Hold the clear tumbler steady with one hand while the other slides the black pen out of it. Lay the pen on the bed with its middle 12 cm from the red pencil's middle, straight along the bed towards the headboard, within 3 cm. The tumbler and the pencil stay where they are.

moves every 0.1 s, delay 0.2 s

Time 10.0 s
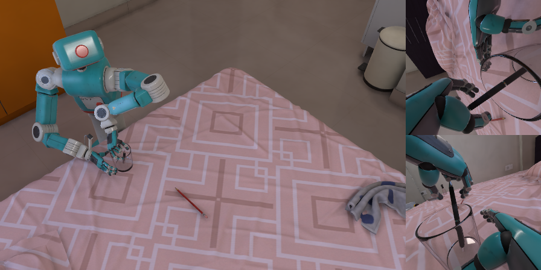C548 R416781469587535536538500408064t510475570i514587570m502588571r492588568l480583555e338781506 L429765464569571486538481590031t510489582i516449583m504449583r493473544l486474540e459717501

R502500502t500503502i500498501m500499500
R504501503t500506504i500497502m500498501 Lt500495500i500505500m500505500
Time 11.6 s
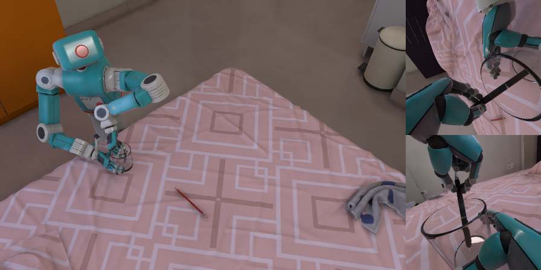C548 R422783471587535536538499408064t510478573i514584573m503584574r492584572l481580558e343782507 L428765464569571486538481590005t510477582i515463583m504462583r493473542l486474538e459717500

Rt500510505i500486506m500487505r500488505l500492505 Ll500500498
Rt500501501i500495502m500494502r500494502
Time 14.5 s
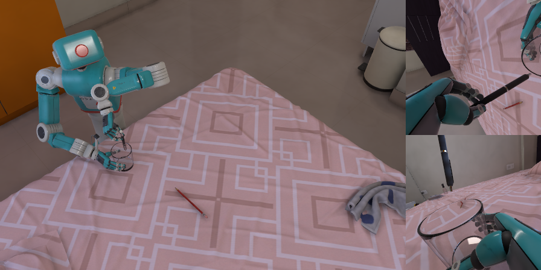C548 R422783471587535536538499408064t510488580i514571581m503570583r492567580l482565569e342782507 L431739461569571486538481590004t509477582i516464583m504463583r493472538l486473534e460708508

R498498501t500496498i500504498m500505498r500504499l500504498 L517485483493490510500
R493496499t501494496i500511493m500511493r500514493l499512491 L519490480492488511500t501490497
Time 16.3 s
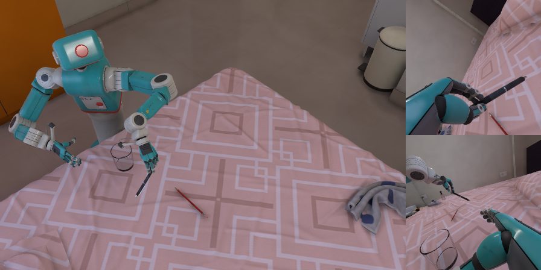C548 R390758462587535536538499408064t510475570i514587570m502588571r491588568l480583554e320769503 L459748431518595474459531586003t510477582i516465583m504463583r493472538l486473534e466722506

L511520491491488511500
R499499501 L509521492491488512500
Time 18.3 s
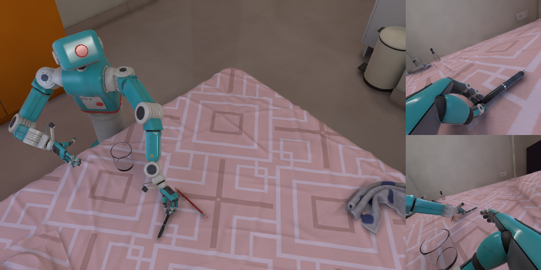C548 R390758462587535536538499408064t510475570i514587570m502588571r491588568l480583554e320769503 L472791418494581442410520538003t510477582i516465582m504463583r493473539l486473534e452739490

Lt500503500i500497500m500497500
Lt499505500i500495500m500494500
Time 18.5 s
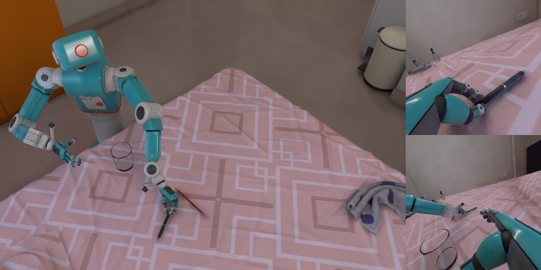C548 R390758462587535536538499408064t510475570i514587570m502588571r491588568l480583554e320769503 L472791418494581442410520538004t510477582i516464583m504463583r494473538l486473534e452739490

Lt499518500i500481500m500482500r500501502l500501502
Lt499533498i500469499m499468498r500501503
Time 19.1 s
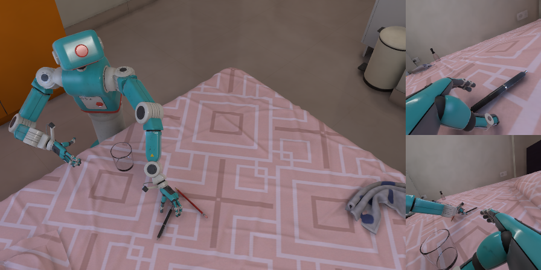C548 R390758462587535536538499408064t510475570i514587570m502588571r491588568l480583554e320769503 L472791418493581442410519538063t516511580i516430582m504430582r494474541l486474536e452738490

Lt494504496
Lt497496502r500500501
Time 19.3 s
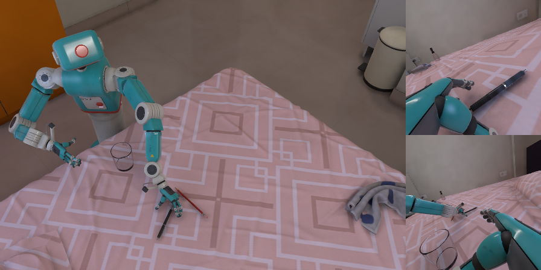C548 R390758462587535536538500408064t510475570i514587570m502588571r491588568l480583554e320769503 L472792418493582443410519538063t512522575i516430582m504429583r494474541l486474537e452739490

Lt500488507r500500501
L499498503t500485508
L500493504t500483508
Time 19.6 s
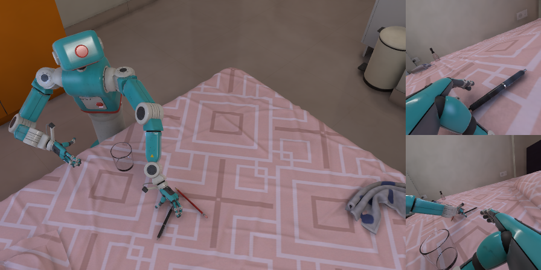C548 R390758462587535536538499408064t510475570i514587570m502588571r491588568l480583554e320769503 L472792418493582442410519538063t509523573i516430582m504431582r494474543l486474539e452739490

L500486506t500483507e507492505
L499478510t500490504e513486509
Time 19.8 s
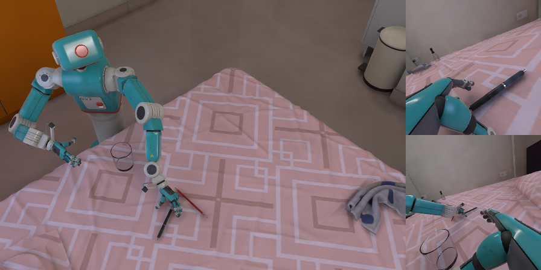C548 R390758462587535536538499408064t510475570i514587570m502588571r491588568l480583554e320769503 L471791418493582443410519538063t510519575i516430582m504431582r494474544l486474539e452738490

L497471513t500499500
L495465516t500504499
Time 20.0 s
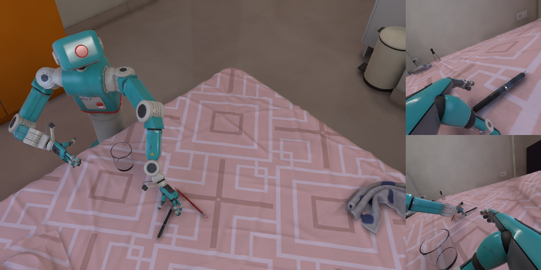C548 R390758462587535536538499408064t510475570i514587570m502588571r491588568l480583554e320769503 L472789419493582443410519538063t510507581i516430582m504431582r494474544l486474539e454736492

L493461519
L491462520
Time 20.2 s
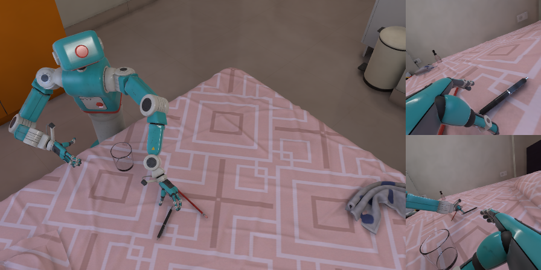C548 R390758462587535536538499408064t510475570i514587570m502588571r491588568l480583554e320769503 L471783421493581442410519538063t510503583i516430582m504431582r494474544l486474539e458731495

L490467520
L491473517
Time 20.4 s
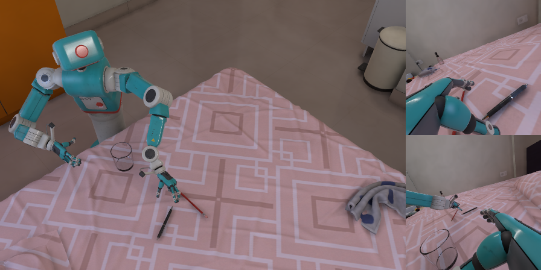C548 R390758462587535536538499408064t510475570i514587570m502588571r491588568l480583554e320769503 L470775425493581442410520538063t510507581i516430582m504431582r494474544l486474539e461726499

L493480513
L496489507
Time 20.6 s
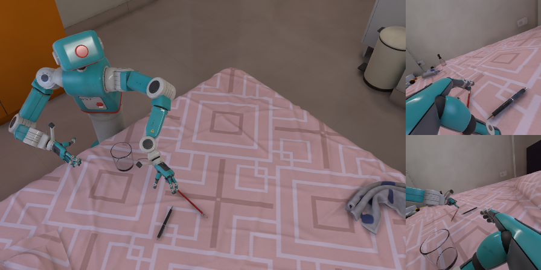C548 R390758462587535536538499408064t510475570i514587570m502588571r491588568l480583554e320769503 L468768429493581442410519538063t510508581i516430582m504431582r494474544l486474539e464721504

L498495503
hold
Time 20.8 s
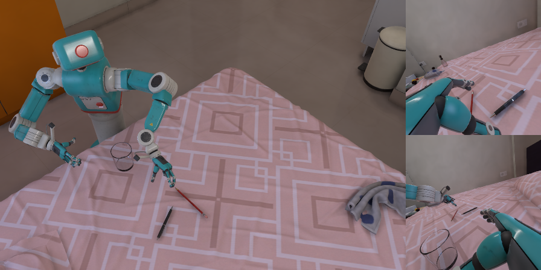C548 R390758462587535536538499408064t510475570i514587570m502588571r491588568l480583554e320769503 L466764431493581442410519538063t510508581i516430582m504431582r494474544l486474539e465719507

hold
hold
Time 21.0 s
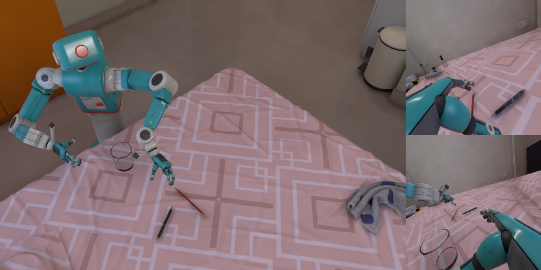C548 R390758462587535536538499408064t510475570i514587570m502588571r491588568l480583554e320769503 L466763432493582443410519538063t510508581i516430582m504431582r494474544l486474539e465719507

hold
hold
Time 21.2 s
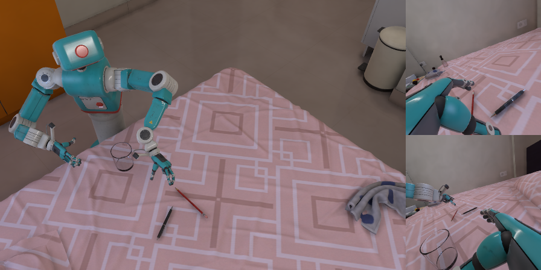C548 R390758462587535536538499408064t510475570i514587570m502588571r491588568l480583554e320769503 L466763432493582443410519538063t510508581i516430582m504431582r494474544l486474539e465719507

hold
hold
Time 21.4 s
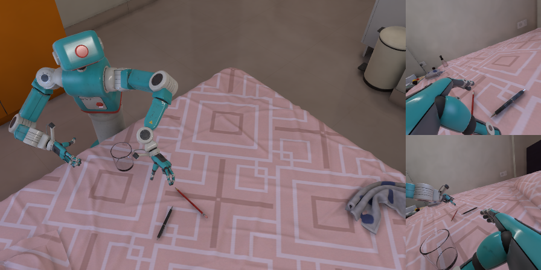C548 R390758462587535536538499408064t510475570i514587570m502588571r491588568l480583554e320769503 L466763432493582442410519538063t510508581i516430582m504431582r494474544l486474539e465719507

hold
hold
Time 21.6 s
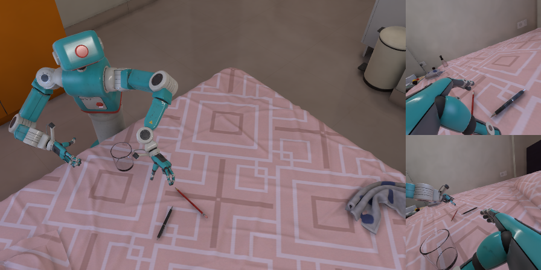C548 R390758462587535536538499408064t510475570i514587570m502588571r491588568l480583554e320769503 L466763432493582442410519538063t510508581i516430582m504431582r494474544l486474539e465719507

hold
hold
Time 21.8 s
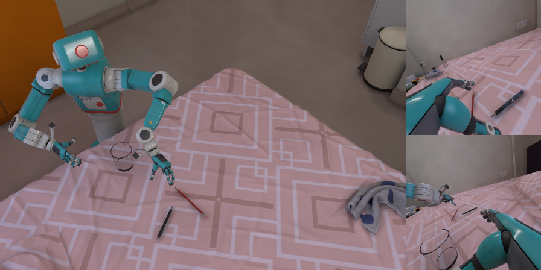C548 R390758462587535536538499408064t510475570i514587570m502588571r491588568l480583554e320769503 L466763432493582442410519538063t510508581i516430582m504431582r494474544l486474539e465719507

done
